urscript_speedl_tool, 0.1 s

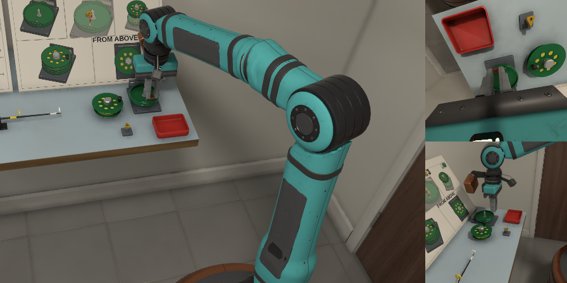R -10 967 1129, 0 100 0, -95 0 -32, 13. Camera 1030, 12 70 70, 99 -16 0

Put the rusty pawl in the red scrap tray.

speedl(in_tool([0.186, -0.077, 0.036, 0.00, 0.00, 0.00]), a=5)
rq_move(255)
